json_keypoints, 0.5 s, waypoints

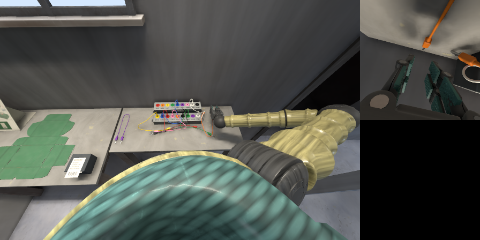R 536 -615 72, 73 -51 -46, 57 82 0, 33. Base. Head -30 54. Camera 113 -38 836, 50 -29 -81, -51 -86 0
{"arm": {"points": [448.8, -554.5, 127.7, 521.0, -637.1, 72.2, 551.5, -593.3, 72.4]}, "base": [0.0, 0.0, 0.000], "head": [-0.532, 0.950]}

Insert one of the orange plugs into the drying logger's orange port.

{"arm": {"points": [448.4, -551.2, 86.8, 522.2, -631.8, 31.5, 549.9, -591.8, 31.7]}, "head": [-0.529, 0.948]}
